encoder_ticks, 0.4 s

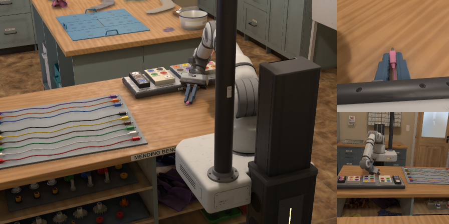R joints 12 73 55 24 102 23, 613 -27 15, -63 53 -57, 65 76 0, 11. Torso joints 544. Base. Camera -1238 728 937, 85 -30 -44, -35 -94 -2
2183,2881,2676,2316,3210,2307,11,544,0,0,2048

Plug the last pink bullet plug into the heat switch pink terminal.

2179,2851,2697,2302,3199,2303,0,544,0,0,2048
